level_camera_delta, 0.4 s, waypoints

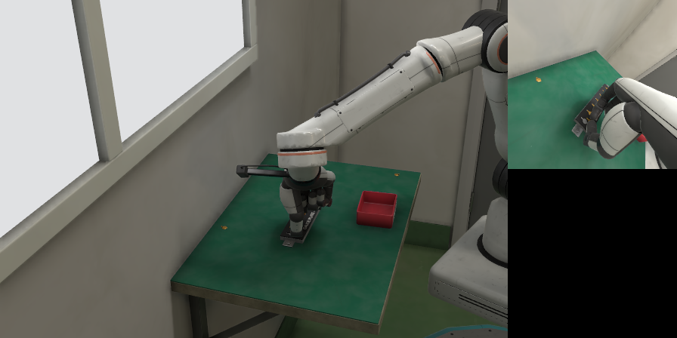R 63 742 1134, 1 100 0, 12 0 99, 0, tips 24 54 155, 26 79 157, 9 64 89, -14 60 80, -31 59 72. Camera 767, -2 46 89, 100 4 0

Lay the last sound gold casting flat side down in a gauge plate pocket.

R496505504501504500500t501505498i501495498m500500500r500500500l501500500
